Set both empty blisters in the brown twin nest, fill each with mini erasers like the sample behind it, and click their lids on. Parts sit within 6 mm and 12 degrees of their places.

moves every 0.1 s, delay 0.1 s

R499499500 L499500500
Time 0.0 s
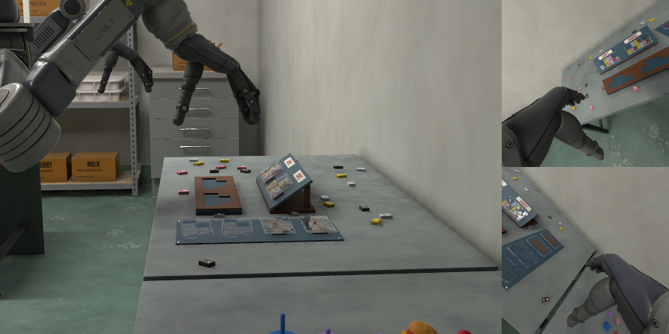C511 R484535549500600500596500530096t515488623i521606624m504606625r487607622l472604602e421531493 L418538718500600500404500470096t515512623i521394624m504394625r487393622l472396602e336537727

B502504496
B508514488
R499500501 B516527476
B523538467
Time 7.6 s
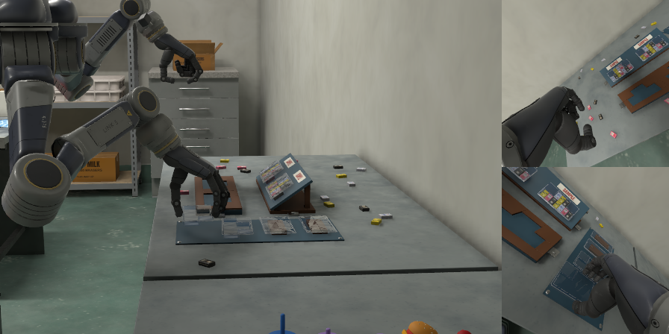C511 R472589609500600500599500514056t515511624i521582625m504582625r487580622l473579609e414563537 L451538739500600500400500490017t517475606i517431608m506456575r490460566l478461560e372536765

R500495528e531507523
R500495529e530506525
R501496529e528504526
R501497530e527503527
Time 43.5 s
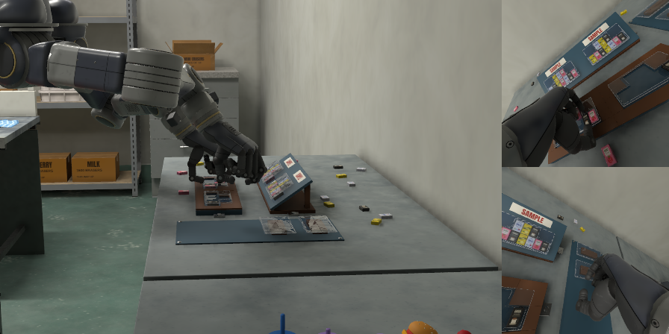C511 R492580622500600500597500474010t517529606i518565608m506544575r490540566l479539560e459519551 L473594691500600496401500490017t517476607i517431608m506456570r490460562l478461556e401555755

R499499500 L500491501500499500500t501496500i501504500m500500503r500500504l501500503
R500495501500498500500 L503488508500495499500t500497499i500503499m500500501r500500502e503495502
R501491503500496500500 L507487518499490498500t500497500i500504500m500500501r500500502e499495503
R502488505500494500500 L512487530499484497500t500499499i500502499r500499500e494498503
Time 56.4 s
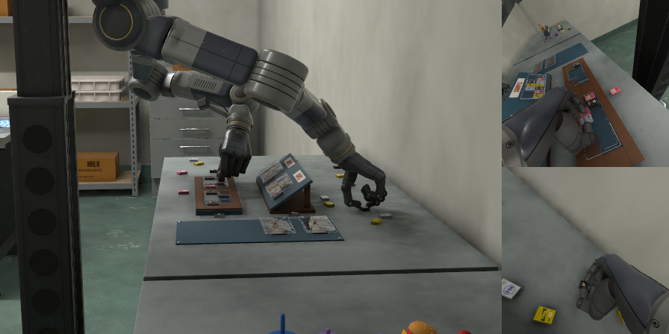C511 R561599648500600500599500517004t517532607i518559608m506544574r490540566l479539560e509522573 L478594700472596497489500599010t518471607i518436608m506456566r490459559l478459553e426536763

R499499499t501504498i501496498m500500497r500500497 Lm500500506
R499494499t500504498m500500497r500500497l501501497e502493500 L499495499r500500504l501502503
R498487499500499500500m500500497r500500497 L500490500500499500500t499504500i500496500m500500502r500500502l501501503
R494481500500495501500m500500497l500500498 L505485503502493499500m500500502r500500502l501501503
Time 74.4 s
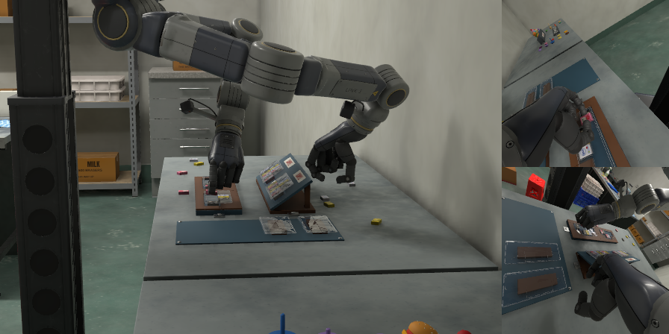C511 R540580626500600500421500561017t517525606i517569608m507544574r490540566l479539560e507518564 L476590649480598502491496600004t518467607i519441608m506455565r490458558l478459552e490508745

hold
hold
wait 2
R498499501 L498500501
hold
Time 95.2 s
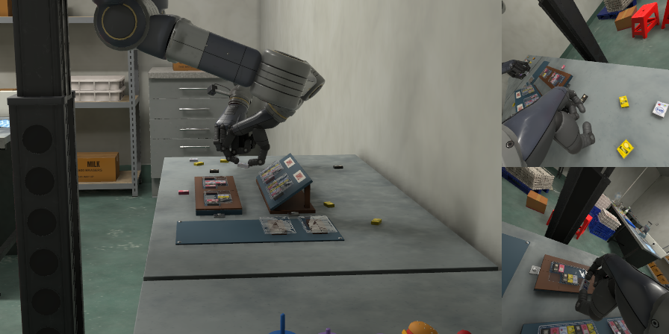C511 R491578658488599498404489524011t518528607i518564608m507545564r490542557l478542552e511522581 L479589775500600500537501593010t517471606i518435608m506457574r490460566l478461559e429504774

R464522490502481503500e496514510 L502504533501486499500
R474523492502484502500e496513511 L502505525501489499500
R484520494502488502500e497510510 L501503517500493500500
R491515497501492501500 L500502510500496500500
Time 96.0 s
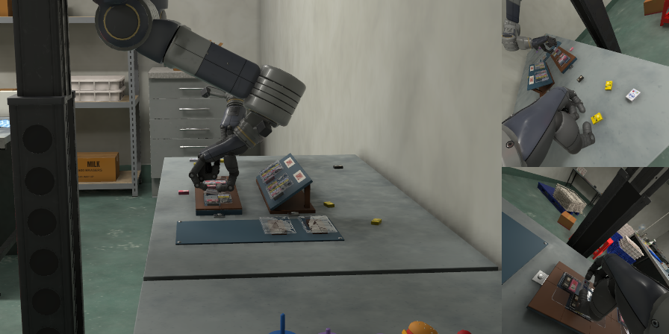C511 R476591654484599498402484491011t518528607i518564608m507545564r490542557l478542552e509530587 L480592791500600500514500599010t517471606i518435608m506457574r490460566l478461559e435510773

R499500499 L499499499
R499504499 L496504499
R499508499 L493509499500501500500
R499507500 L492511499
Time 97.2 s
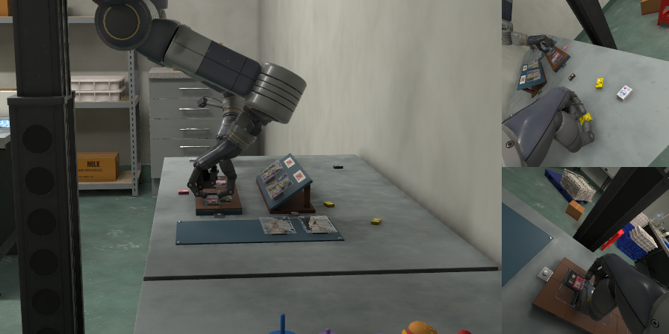C511 R476594653500600496400500491011t518528607i518564608m507545564r490542557l478542552e509529587 L477599791500600500515500599005t517468607i518439608m506457574r490460566l478461559e435514772

Rt500495501i500504500
Rt500497500i500504500m500499504r500499502l500499502 Lt500502499i500501499
Rm500500506r500497504l501497503 Lt501499498i501503497m500500498r500500499l501500499
R499499499t499500499m500500506r500498507l501498504 Li501504497m500500497r500500497l501500497
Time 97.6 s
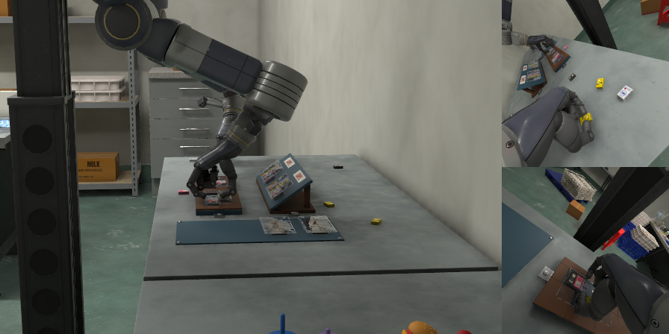C511 R476594653500600496400500491017t518524607i518568608m507544566r490542558l478541553e510528588 L477599791500600500515500599004t517468607i518441608m506457574r490460566l478461559e435514772

Rm500500505l500499502 L499498499t501497499m500500497
R499495499m500499504l500500502 L499493499t500497499i500504499m500500497r500500497
R500491498r500500502l500499502 L499489498m500500497r500500497l500500498
R506488496501505500500r500500502l501499503 L499489494m500500497l500500498
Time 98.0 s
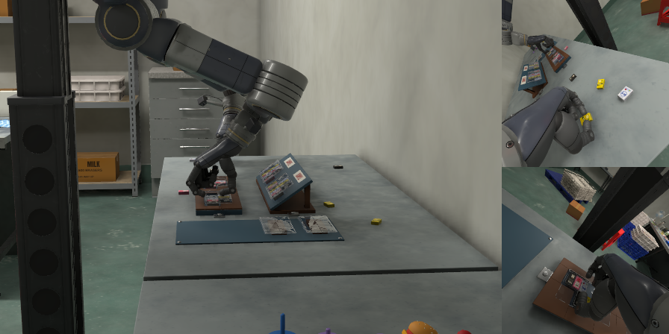C511 R476593653500600496400500491017t517524607i518569608m507544573r490540564l478539556e510528588 L477597791500600500515500599003t518468607i519441608m506457571r490460562l479461556e434514772

R514486493501512500500l500500502 L499490487501499501500m500500497r500500497l500499498e491489502
R525483489500520499500 L500490480502498502500
R534481486500526499500m500500501l500501501e495490462 L500489473502498502500m500500497r500499498l500499498
R543480482501532499500e490489456 L499489465502497502500
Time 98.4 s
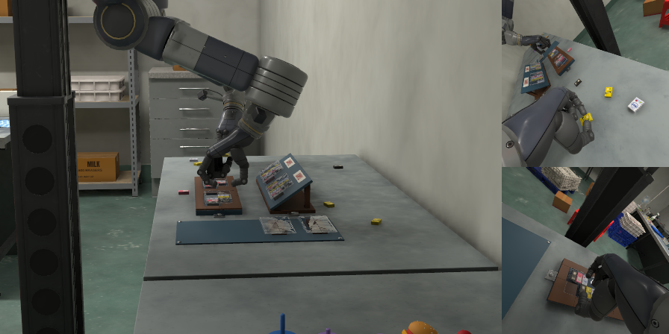C511 R485586650500600496401501514017t517524607i518569608m507543574r490540566l478539559e509525579 L477593784498600502514499599003t518468607i518441608m506457567r490460559l479460554e430509773

R552481479501536499500e485491455 L499490459502497502500
R557484476501538499500e482493459 L499491454503497503500m500499499r499499499l500499499
R558488476501540499500e482495465 L500492449503496503500
R559492476500540498500e483497472 L500493443503495503500
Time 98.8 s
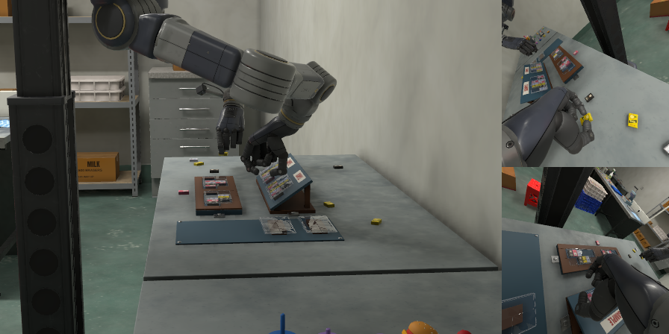C511 R509579640499600498424501565017t517524607i518569608m507543574r490540566l479539559e503521559 L477589766493600506509494599004t518468607i518441608m506456565r490459558l478459552e422504773

R559495476500539498500e485499479 L499495438504495504500
R559499476501539499500e488498484 L499496435504495504500
R560504476501540499500e491500489 L500498433504495504500
R559510476501540499500e493504494 L500500433505495504500
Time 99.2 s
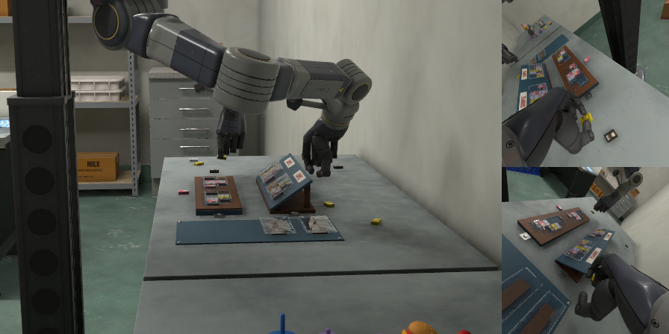C511 R536577630499600499476501597017t517524607i518569608m507543574r490540566l479539559e497520549 L477587738487598512502488599004t518468607i518441608m506456565r490458558l478459552e421500773

R555516478501538499500e496507499 L500501434505495503500
R546522482500534498500e498508502 L499503442504495503500
R536525486500529498500e500507504 L499505453502496502500
R523522492500521499500 L499505468501497501500
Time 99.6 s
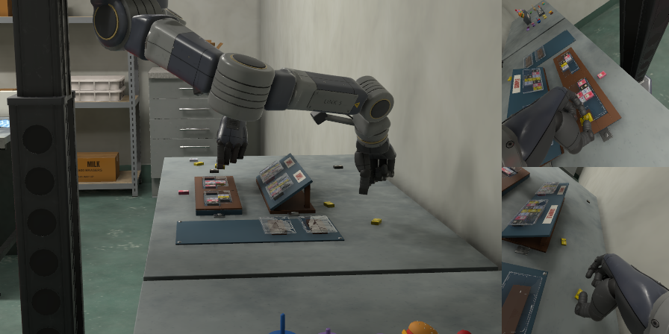C511 R559585621499600500531500595017t517524607i518569608m507543574r490540566l479539559e495522548 L478589711480596518496481598004t518468607i518441608m506456565r490458558l478459552e437500774

R512516496500514499500 L499504480501498501500
R504509499 L499503491
hold
L499499500
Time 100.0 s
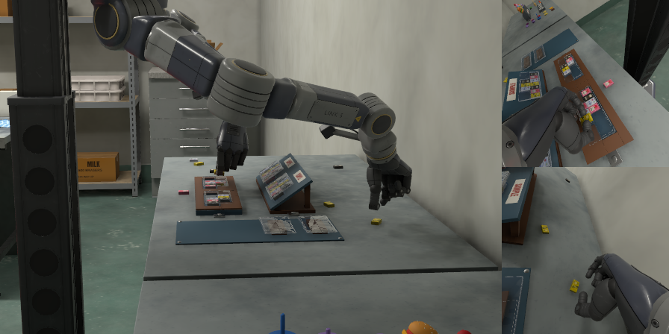C511 R565591619500600501548500588017t517524607i518569608m507543574r490540566l479539559e494525549 L478590704479596519494480598004t518468607i518441608m506456565r490458558l478459552e446502773

R498499501500500500500 Lt499497497r500499499
hold
hold
L499500500
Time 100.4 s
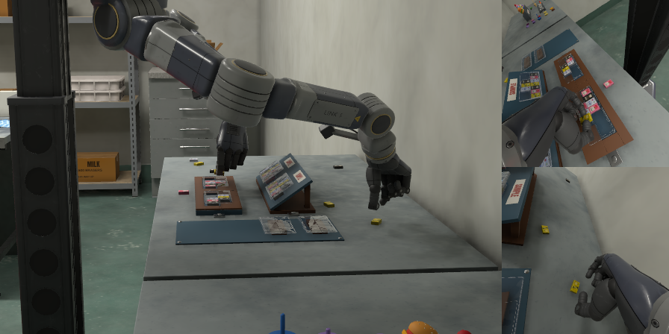C511 R565591619500600501548500588017t517524607i518569608m507543574r490540566l479539559e494525549 L478590704479596519494480598004t518467606i518441608m506456565r490458557l478459552e445502773

hold
L499500500
R499500501 L499500501
hold
hold
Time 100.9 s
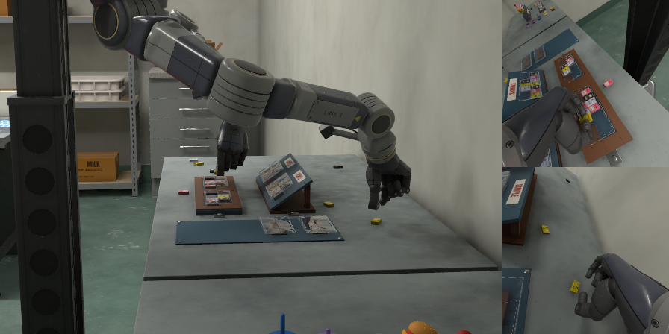C511 R565591619500600500548500588017t517524607i518569608m507543574r490540566l479539559e494525549 L478590704479596519494480598004t517467606i518440608m506456565r490458557l478459552e445502773

hold
R498502500500499500500 L499504500
R496505501500497500500 L499509500
R495508502500496500500 L499507500
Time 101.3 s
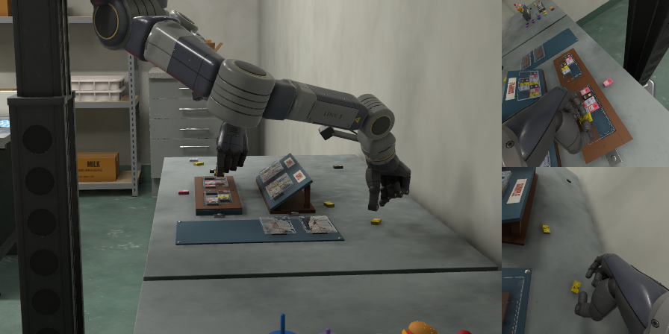C511 R564592620500600500547500588017t517524607i518569608m507543574r490540566l479539559e494525549 L477592704479596519494480598004t517467606i518440609m506456565r490458557l478459552e445503773

R496509503500497500500 L500503500
R497509502500498500500 L501501499500500499500
R498508501 L501501499500500497500
R498507500 L499501498500500491500
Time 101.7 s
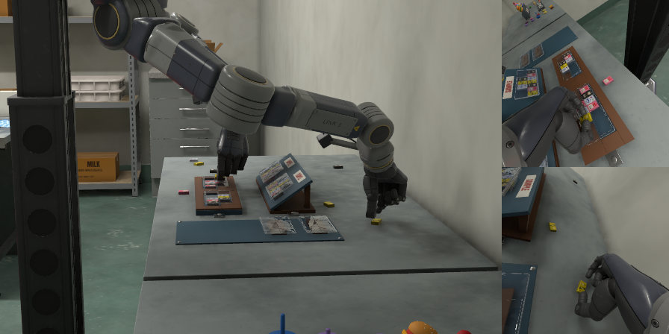C511 R563596621500600500543500590017t517524607i518569608m507543574r490540566l479539559e494528551 L478593704480596519494480598004t517467606i518440609m506456565r490458557l478459552e445504773

R499506500 L497501497499500486500t499498499i501505497e481497503
R499503500 L497501499491500489500
R499501500t501504500i500495500 L498501502485500495500t499499499i501504498
Rt501505500 L499501502489500498500t500499500i500501500
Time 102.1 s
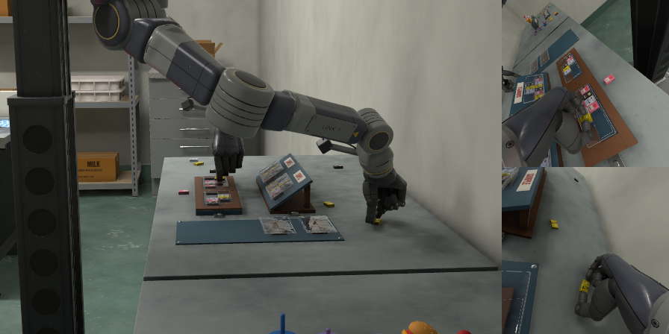C511 R563599621500600500543500590016t517524607i518569608m507543574r490540566l479539559e494529551 L478594704495599510491490599004t517467606i518441608m506456565r490458557l478459552e436505774

Ri500495500 Lt501501499i500499500
Rt500503500i500495500 Lt501502500i500497500
Rt499498499i500499499 Lt501504500i500496500
R499500499t500500499i501497498m500500498r500500499l500500499 Lt500503500i499495500m500501503r500501502l500501502
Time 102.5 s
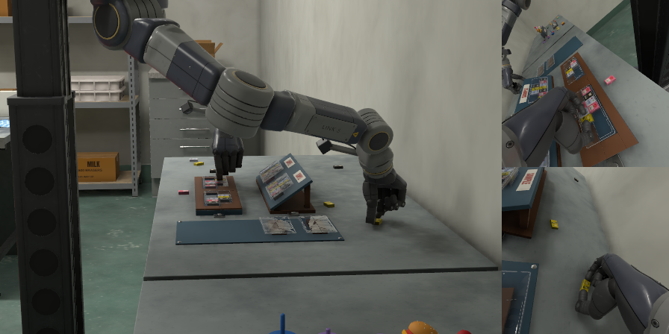C511 R563599621500600500543500590011t517528607i517564609m507543574r490540566l479539559e494530552 L478594704496600503491496600006t518468606i518439608m506456565r490458557l478459552e429508773

Rt500502498i501496497m500500497r500500497l501500497 L499500500t500502500m500500506r500503504l501502503
Rt501504499i501496499m500500497 Lm500500506r500502506l501502504
R499498499m500500497r500500497 L499499500m500500506r500501505l501502503
R499493500m500500497r500500497l500500498 L499495500r500500504l501501503
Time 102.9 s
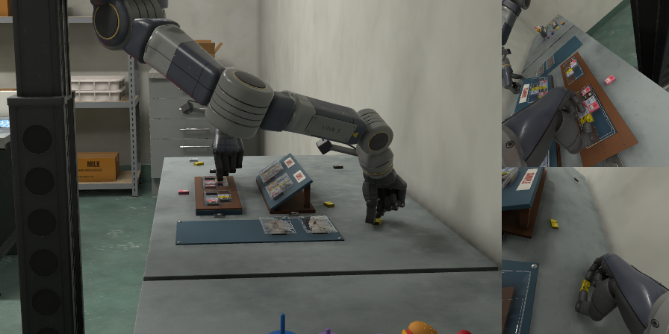C511 R563599621500600500543500590011t518528607i518564608m507543572r490540564l479539557e494530552 L478595704496600504491496600010t518471606i517435608m506456570r490460562l479461555e429508773

R498488500500499499500m500500497l500500498 L500490500500499500500t500504500i500496499m500500502l500500502
R493482502500493500500i500495498m500500497r500500497l500500498e503490496 L505485504500495500500t499504500m500500502r500500502l500500502
R487478505500486501500m500500497r500500497l500501498e505488498 L512480510500490499500m500500501r500500502e492487501
R478473510500480502500e505489499 L521477518500484499500l500500502e490485501
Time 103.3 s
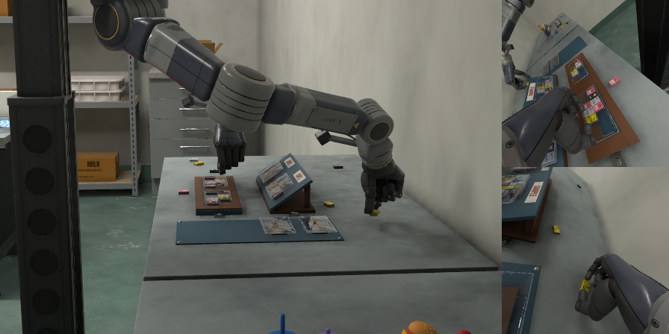C511 R561593621500600500536500593010t518528607i518564609m507544568r490540561l479540554e494527550 L480589705496600503486496599015t517474606i517431607m506456574r490460565l479461558e428506774

R469470514500475502500m500501497r500501498l500501498e505489499 L530476525500480499500e491486500
R460470517500470502500e506489501 L538479531500477499500e495489501
R453473520501467503500e508491504 L543483535500475499500e501492499
R449479522501467503500t499503498r499502499e509493507 L545488537501474499500e507494501
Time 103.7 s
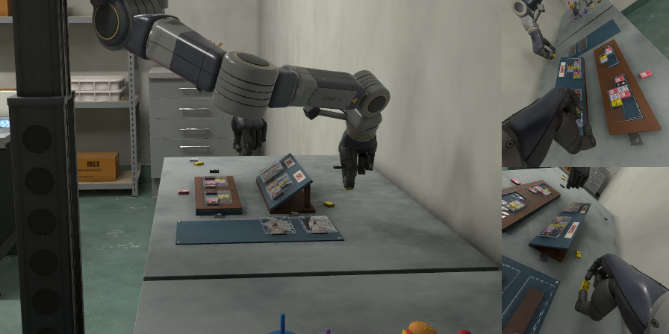C511 R546580628497600499496500600011t518528607i518564609m507544565r490541558l478541552e496522549 L495580717496600502455496589016t517475606i517431607m506456574r490460566l478461560e424500774

R447484522501467503500e510496511 L546493538501474498500e513495501
R446489522502466504500e511500515 L547497538501475498500e518495501
R446493523502466504500e513502519 L547500538500475498500e522497501
R445498523502467504500e514504524 L546503538500474498500e525497500
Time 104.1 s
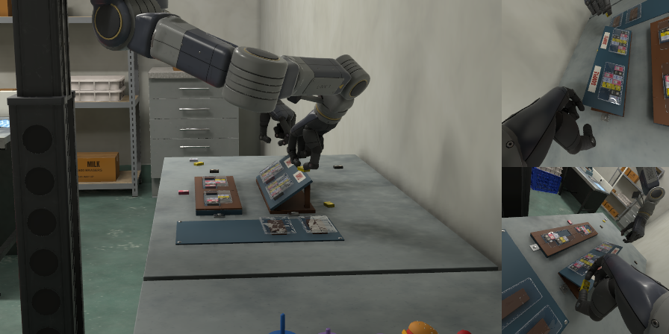C511 R523574638493600499447497585011t518528607i517564609m507545564r490542557l478541552e500520553 L516577735497600501424497565016t517475606i517431607m506456574r490460566l478461560e429497774

R445502523503467504500e513506527 L546506538501474499500e530497498
R446507523503467503500e513509532 L546508537501474499500e534497497
R447511522503467503500e513510536 L545511536501474498500e537498494
R448517521504468504500e511512540 L544515537501475498500e540501492
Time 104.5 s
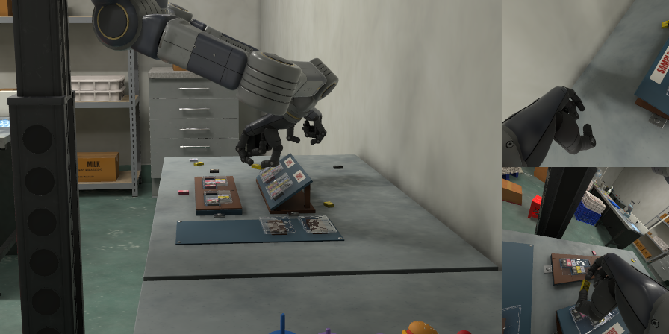C511 R498576648489599498412491547011t518528607i517564609m507545564r490542557l478541552e506522565 L537580752498600500405498530016t517475606i517431607m506456574r490460566l478461560e442496774

R452521519504469503500e507514543 L543517535501475499500
R462524515503473503500e503513540 L536518529501478499500
R472523511503478502500e501511533 L527517521501483499500
R481519507503485501500e499509524 L517514514501488499500
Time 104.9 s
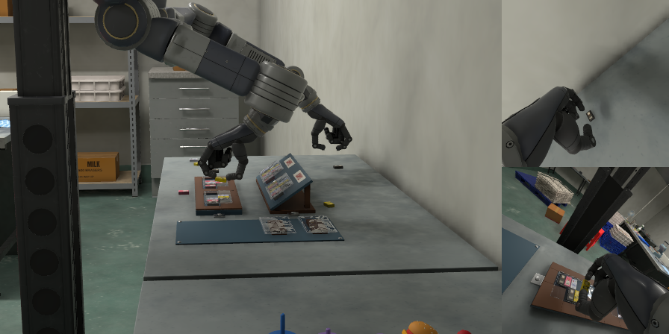C511 R480585656485599497401485504011t518528607i517564609m507545564r490542557l478541552e509528583 L555588767499600499400499495016t517475606i517431607m506456574r490460566l478461560e459497769

R488513503502490501500e498507515 L510510508501493499500
R494507500e499503508 L504505503501496500500
L500501500
hold
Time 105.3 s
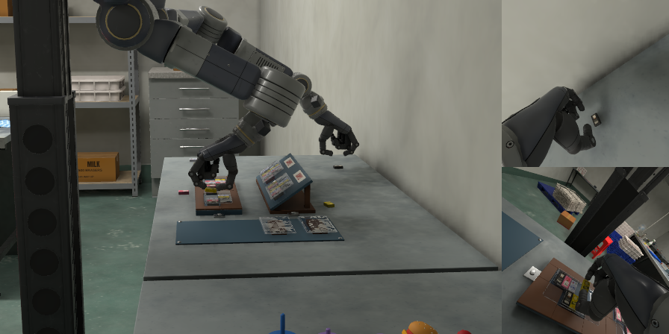C511 R475591658484599498402484490011t518528607i517564609m507545564r490542557l478541552e509531591 L559591770500600499401500485016t517475606i517431607m506456574r490460566l478461560e466500766

hold
R500499500500500500500
hold
L499499498
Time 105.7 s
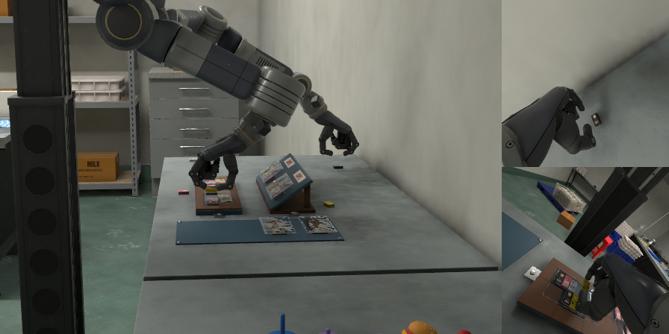C511 R475590658484599498402484491011t518528607i517564609m507545564r490542557l478541552e509531591 L559591770500600500401500485016t517475606i517431607m506456574r490460566l478461560e466500766

hold
L499498498
hold
hold
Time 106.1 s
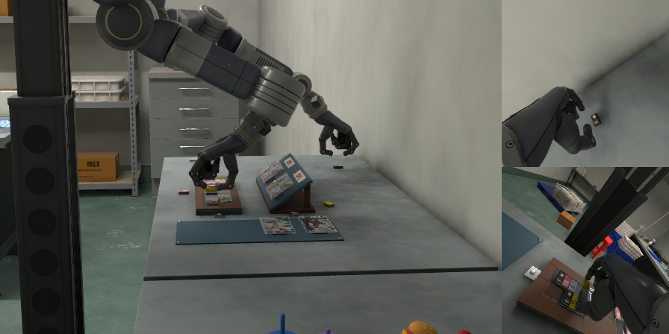C511 R475590658484599498402484491011t518528607i517564609m507545564r490542557l478541552e509531591 L559591770500600500401500485016t517475606i517431607m506456574r490460566l478461560e466499766

hold
R499504498 L499504496
R499508497 L500509494
R499507498 L501511493
R500504499 L500511495
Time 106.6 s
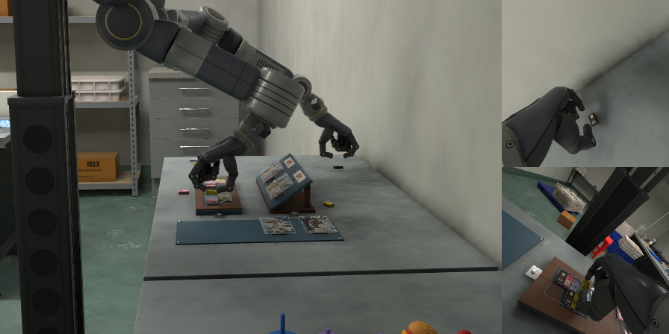C511 R475592657484599498402484491011t518528607i517564609m507545564r490542557l478541552e508532591 L559594769500600500401500485016t517475606i517431607m506456574r490460566l478461560e467501766

R501502499500500499500 L499509497
R502500499500500497500 L499507499
R500501498499500491500 L499504499
R498502497499500486500t500502498i501496498 L499502498t501496500i500504500
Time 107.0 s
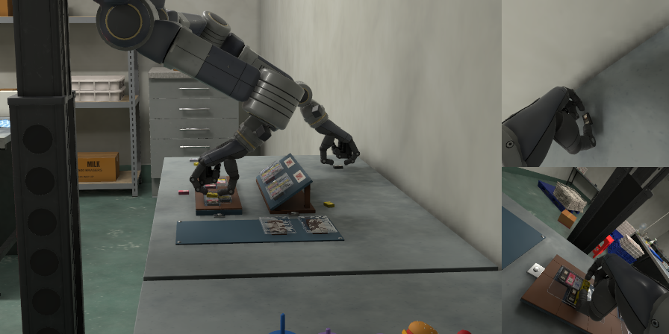C511 R476594657486599498401486491011t518528607i517564609m507545564r490542557l478541552e508532591 L559598768500600500401500485016t517475606i517431607m506456574r490460566l478461560e468504765

R498501497499500489500t500501499i500498499 Lt501495500
Rt500499500i500501500 L499499499i500505500
Rt500497500i500502500 Li500505500
Rt500496501i500504500 Lt500501500i500500501
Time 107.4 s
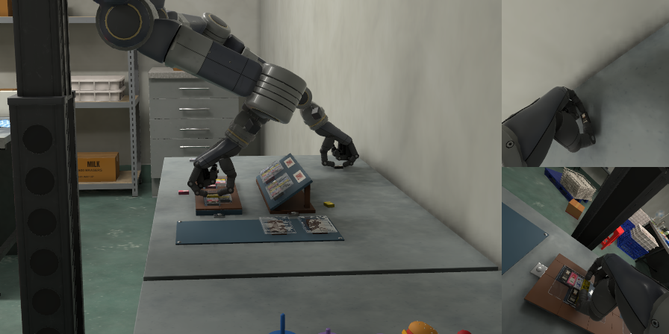C511 R476594656501600496400500491011t518528607i517564609m507545564r490542557l478541552e509529591 L559599768500600500401500485010t518471606i517434607m506456574r490460566l478461560e468504765

Rt499497500i499505499m500499503r500500502l500500502 Li501502499m500500499r500500499l501500499
Rm500500506r500500504 Lt500498498i501503498m500500497r500500497l501500497
Rr500499504l501499505 Lt500497499i501505498
Rm500500506l501499504 L499498499i500504499m500500497r500500497
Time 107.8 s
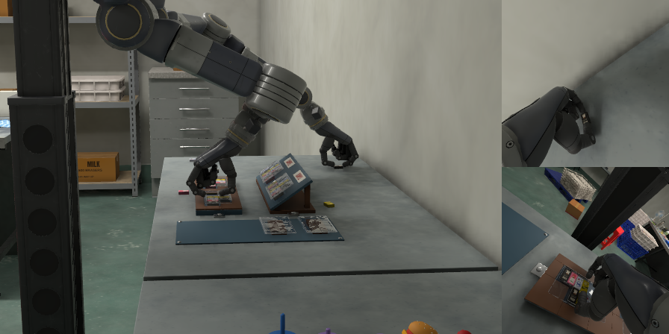C511 R476594657500600496400500491017t517525607i517569608m507544567r490542559l478541554e509529591 L559599768500600500401500485011t518472606i518436607m506456573r490460565l479461559e468504765

R499496499m499499504r500500502l500500503 L499493499m500500497r500500497l501500497
R499491499r500500502l500500502e503493501 L498487498m500500497
R502488499500503500500m500500502r500500502 L496485495500505500500m500500497r500500497
R507488499500506500500r500500502l501499502 L492484490500511500500m500500497r500500497l500499498
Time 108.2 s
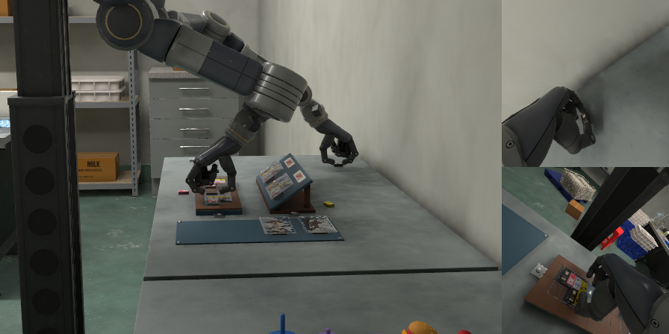C511 R476592657500600496400500491017t517524607i517570608m506543573r490542563l478540558e510528591 L559596768500600500401500485010t518472607i518436608m506456569r490460562l479461555e468502765

R514487499500510500500 L486480483500517501500
R519485499501512499500r500499501 L481476476500523501500m500500497r500499498
R524485499501514499500r500499501 L474474467500531502500e473503510
R528486499501516499500e501492485 L467474458500537502500m500499498l500499499e477502508
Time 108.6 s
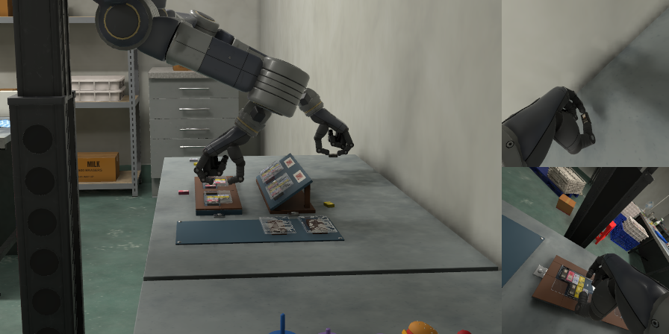C511 R482587657500600496400500505017t517524607i517570608m507544574r490541565l479539559e511526586 L554588761499600500401499510010t518471607i518436608m506456566r490460559l479460553e458502769

R530486499500516500500e501490486 L463476453499541503500e481503505
R530487499500516500500r500500501e500492488 L460479451499542503500r499499499e488505503
R529489499501516499500e499495489 L459485449498542503500e495505501
R530489499501516499500e499495490 L459488448498542504500e504503499
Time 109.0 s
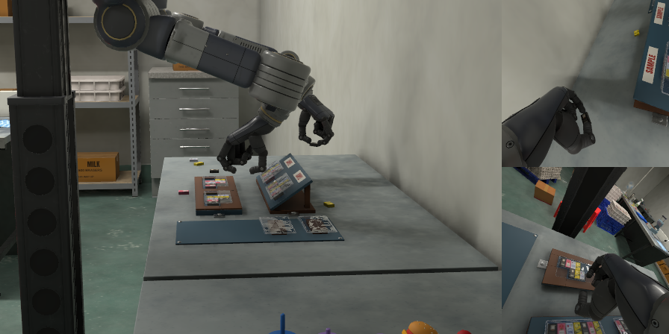C511 R495581657500600497404500529017t517524607i517570608m507544574r490540565l479539560e511522579 L538578741496600502424496565011t518471607i518436608m506455564r490459558l479459552e449503772

R531490499500516499500e500495492 L459491448498542504500e511503497
R531492499500516499500e500496494 L458494448497542504500e517503495
R531493499501515499500e499496495 L458496447497542505500e524503494
R531494499501515499500e500497496 L458499447497541505500e530505488
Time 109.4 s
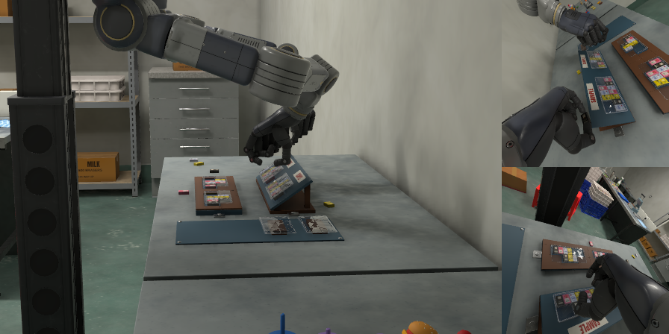C511 R509576657500600497415501552017t517524607i517570608m507544574r490540566l479539560e511520575 L520574719493600503478496598011t518471607i518436608m506455564r490459558l478459552e452503771

R531495499501516500500e500498497 L458502448497541505500e534507486
R532497499501516500500e500498498 L458504448497541504500e539509481
R532500499500516499500e500499500 L460507449496540504500e543511475
R531503499500516499500e500500501 L461510452496539505500e544514469
